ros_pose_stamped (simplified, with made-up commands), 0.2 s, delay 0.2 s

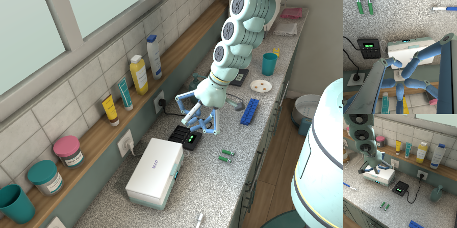R 470 2 224, 36 16 -92, 71 59 38, 9, tips 0 0 192, 15 -5 133, 9 13 133, -9 13 133, -15 -5 133. Camera 187 555 857, 40 -62 -67, -88 -46 -10
pose: {position: {x: 0.4697, y: 0.0023, z: 0.2241}, orientation: {x: 0.426, y: 0.881, z: 0.155, w: 0.131}}
gripper: {position: 0.0085}
thumb: {thumb_x: 0.0000, thumb_y: -0.0002, thumb_z: 0.1915}
index: {index_x: 0.0148, index_y: -0.0048, index_z: 0.1331}
middle: {middle_x: 0.0092, middle_y: 0.0126, middle_z: 0.1330}
ring: {ring_x: -0.0092, ring_y: 0.0126, ring_z: 0.1330}
little: {little_x: -0.0148, little_y: -0.0048, little_z: 0.1331}

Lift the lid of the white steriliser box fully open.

pose: {position: {x: 0.4577, y: 0.0595, z: 0.1351}, orientation: {x: 0.540, y: 0.801, z: 0.196, w: 0.167}}
gripper: {position: 0.0087}
thumb: {thumb_x: 0.0000, thumb_y: -0.0004, thumb_z: 0.1916}
index: {index_x: 0.0143, index_y: -0.0047, index_z: 0.1337}
middle: {middle_x: 0.0094, middle_y: 0.0125, middle_z: 0.1329}
ring: {ring_x: -0.0094, ring_y: 0.0125, ring_z: 0.1329}
little: {little_x: -0.0143, little_y: -0.0047, little_z: 0.1336}
